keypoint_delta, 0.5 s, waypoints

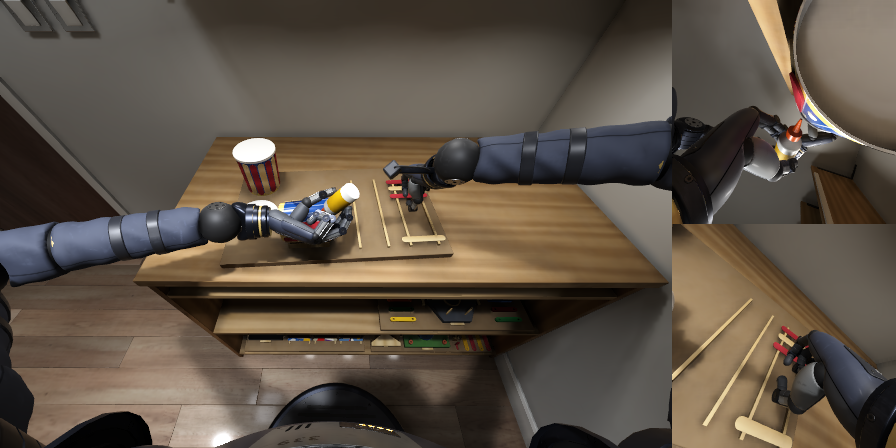R 179 440 443, 0 100 0, -6 0 100, 9, tips 17 29 106, 18 63 107, 6 43 74, -10 40 66, -21 40 59. L 4 350 348, 77 -31 56, -62 -56 55, 29, tips 15 -23 125, 24 -67 125, 6 -69 126, -10 -43 55, -22 -42 50. Base. Head 1 50. Camera 521, 0 77 64, 100 0 0

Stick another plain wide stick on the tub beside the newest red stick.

R500500500500500504500500495t500501500i500500500m500500500r500500499l500499500 L498478523509534505491510515t500490498i499505499m500505499r500500500l500500500 B500500500 E499500
